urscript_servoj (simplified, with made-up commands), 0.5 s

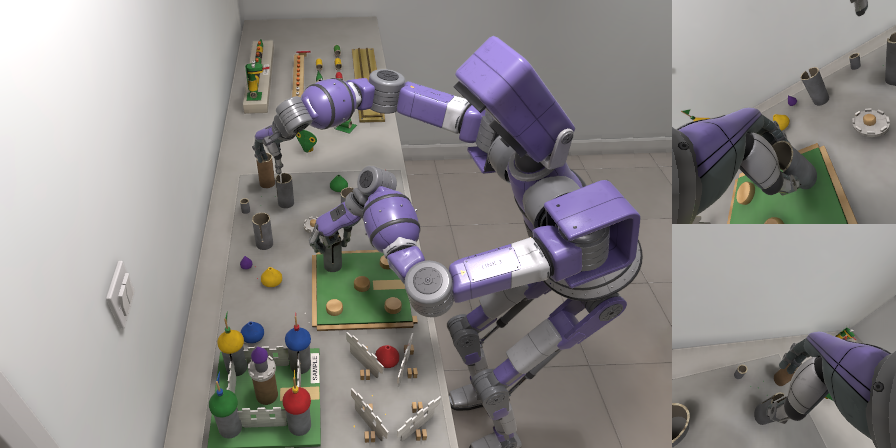R joints 123 49 -85 79 -126 98 -93, 621 -379 1023, 0 0 -100, 46 -89 0, 56, tips 15 11 124, 24 82 125, 6 83 125, -10 40 67. L joints 102 2 -77 95 36 -99 82, 511 -125 935, 1 -1 -100, -100 0 -1, 43, tips 15 -17 124, 24 -74 125, 6 -75 125, -10 -42 56. Torso joints 395. Base. Camera 715 859 1976, -15 -70 -69, -97 23 -2
right: servoj([2.1440, 0.8610, -1.4804, 1.3783, -2.2076, 1.7076, -1.6280])
right: rq_move(106)
right: set_thumb([0.015, 0.011, 0.124])
right: set_index([0.024, 0.082, 0.125])
right: set_middle([0.006, 0.083, 0.125])
right: set_ring([-0.010, 0.040, 0.067])
left: servoj([1.7797, 0.0319, -1.3479, 1.6556, 0.6233, -1.7351, 1.4287])
left: rq_move(141)
left: set_thumb([0.015, -0.017, 0.124])
left: set_index([0.024, -0.074, 0.125])
left: set_middle([0.006, -0.075, 0.125])
left: set_ring([-0.010, -0.042, 0.056])
set_torso([0.395])
set_base([0.000, 0.000, 0.0000])

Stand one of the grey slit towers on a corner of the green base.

right: rq_move(105)
right: set_index([0.024, 0.083, 0.125])
left: servoj([1.7746, 0.0326, -1.3527, 1.6545, 0.6194, -1.7310, 1.4303])
left: rq_move(105)
left: set_thumb([0.015, -0.011, 0.124])
left: set_index([0.024, -0.082, 0.125])
left: set_middle([0.006, -0.082, 0.125])
left: set_ring([-0.010, -0.041, 0.061])
set_base([0.000, 0.000, -0.0002])
